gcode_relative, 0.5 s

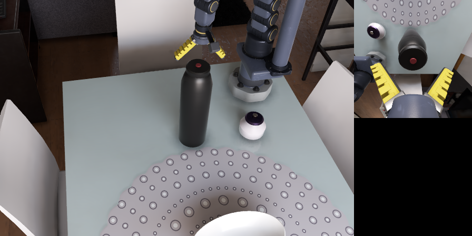R 280 204 346, 4 4 -100, 100 -6 4, 88. Camera 558 1080 1075, -17 -66 -73, -98 21 3

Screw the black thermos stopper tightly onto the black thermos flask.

G91 G1 X-3.8 Y-3.0 Z69.3 A12.2 B-16.8 C-1.9 S88.2
